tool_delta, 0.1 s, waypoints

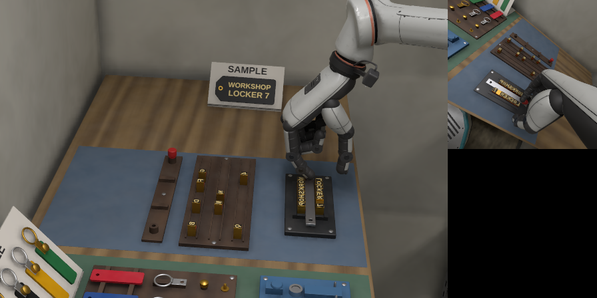R 207 742 1182, 30 95 -5, -95 30 10, 22, tips 22 35 177, 22 97 178, 9 62 105, -14 57 93, -30 56 85. Base. Camera 799, 1 51 86, 100 -3 0

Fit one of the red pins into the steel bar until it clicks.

R493500500500499500499t500500500i499500500m500500500r500500500l500500500 B499500500
